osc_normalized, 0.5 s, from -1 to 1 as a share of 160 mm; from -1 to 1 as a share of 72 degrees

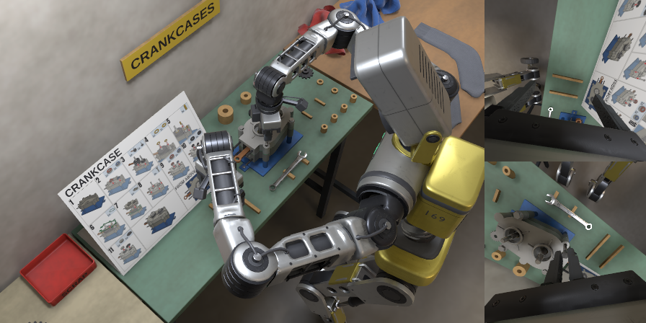R 404 6 168, 0 0 -100, -61 79 0, 12. L 407 247 192, 0 0 -100, 98 -19 0, 110. Base. Camera 40 769 1282, 28 -48 -83, -87 -50 0

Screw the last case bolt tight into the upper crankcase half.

[-0.001, 0.004, -0.056, 0.000, 0.000, 0.008, 0.88, 0.000, 0.000, 0.000, 0.000, 0.000, 0.000, -1.00, 0.000, 0.000, 0.000]
